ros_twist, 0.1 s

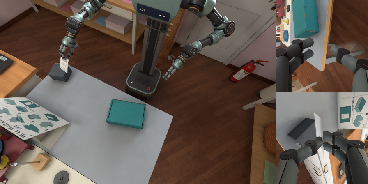R 570 -465 202, 69 -17 -71, 69 -17 71, 0, tips 0 -5 144, 12 7 146, -12 7 146. L 397 236 167, 73 -34 -60, -64 0 -77, 30, tips 0 24 145, 12 -23 147, -12 -23 147. Base. Camera 947 196 914, -43 -11 -90, -38 92 7

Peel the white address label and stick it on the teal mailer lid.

right_twist: {linear: {x: 0.000, y: 0.000, z: 0.000}, angular: {x: 0.00, y: 0.00, z: 0.00}}
right_gripper: {position: 0.000}
right_thumb: {thumb_x: 0.000, thumb_y: 0.000, thumb_z: 0.000}
right_index: {index_x: 0.000, index_y: 0.000, index_z: 0.000}
right_middle: {middle_x: 0.000, middle_y: 0.000, middle_z: 0.000}
left_twist: {linear: {x: 0.000, y: 0.000, z: 0.000}, angular: {x: 0.00, y: 0.00, z: 0.00}}
left_gripper: {position: 0.030}
left_thumb: {thumb_x: 0.000, thumb_y: 0.000, thumb_z: 0.000}
left_index: {index_x: 0.000, index_y: 0.000, index_z: 0.000}
left_middle: {middle_x: 0.000, middle_y: 0.000, middle_z: 0.000}
cmd_vel: {linear: {x: 0.055, y: 0.273}, angular: {z: 0.58}}
